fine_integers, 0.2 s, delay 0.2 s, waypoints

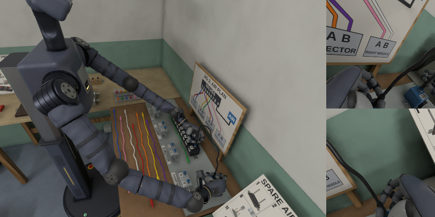R 667 -391 95, 33 81 -49, 94 -34 7, 0, tips 19 35 106, 20 57 107, 7 45 63, -10 43 56, -22 42 51. L 647 -208 97, -11 -87 -48, -99 13 0, 0, tips 18 -35 106, 19 -55 109, 7 -45 63, -10 -43 56, -22 -42 51. Base. Camera 304 -762 843, 19 75 -63, 98 -21 4
66666,-39106,9542,-18841,-13739,-11641,32,1950,3538,10593,1971,5657,10718,661,4484,6270,-1002,4273,5598,-2180,4193,5125,64723,-20814,9658,14461,-16532,8585,1,1754,-3492,10626,1909,-5526,10856,688,-4460,6323,-1027,-4330,5627,-2184,-4211,5115,0,0,0

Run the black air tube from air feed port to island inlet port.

66601,-39066,8926,-18880,-13584,-11594,67,2050,5438,9593,2252,3946,9505,663,4486,6261,-1028,4233,5631,-2137,4195,5125,64795,-20489,9063,14552,-16527,8511,0,2004,-5390,9616,2281,-3517,9339,686,-4462,6315,-984,-4267,5754,-2128,-4116,5187,-1,-1,-2
